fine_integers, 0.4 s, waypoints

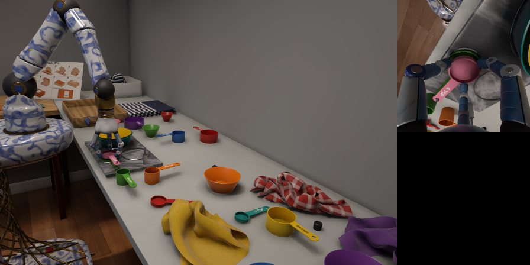R 324 -203 47, 0 0 -100, 99 16 0, 53, tips 0 -33 146, 30 18 146, -31 18 146. Base. Camera 74 -1265 503, 50 80 -33, 85 -52 4
32424,-20290,4682,20325,23945,84,5304,0,-3326,14616,2984,1759,14603,-3087,1786,14628,0,0,0

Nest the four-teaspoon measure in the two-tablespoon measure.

32432,-20267,4294,20321,23919,103,5397,0,-3444,14623,3097,1830,14597,-3202,1842,14630,-1,-23,0
